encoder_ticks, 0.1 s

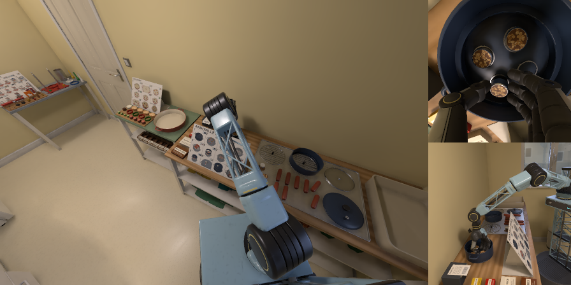R joints -15 69 -35 66 43 59 133, 899 -19 61, -3 6 -100, -93 -37 0, 35, tips 0 -30 176, 30 25 176, 0 28 178, -30 29 178. Torso joints 603. Base. Camera 19 193 933, 66 -9 -74, -13 -99 0
1877,2833,1654,2804,2539,2717,3557,35,0,-30,176,30,25,176,0,28,178,-30,29,178,603,0,0,2048

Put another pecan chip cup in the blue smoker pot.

1871,2793,1644,2823,2523,2741,3559,38,0,-31,176,30,26,176,0,30,178,-30,30,178,603,0,0,2048
